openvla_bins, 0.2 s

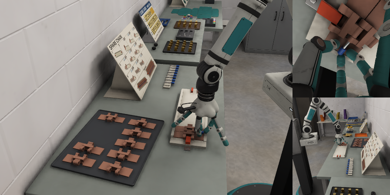R 214 130 1117, -1 87 50, 54 -42 73, 20, tips 0 -18 147, 104 -34 137, 11 15 147, -11 14 147, -109 -35 133. Base. Camera 703, -2 -87 -50

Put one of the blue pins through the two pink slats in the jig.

129 128 128 128 127 127 34 128 128 128 128 128 128 127 127 128 128 128 129 127 128 127 128 128 128
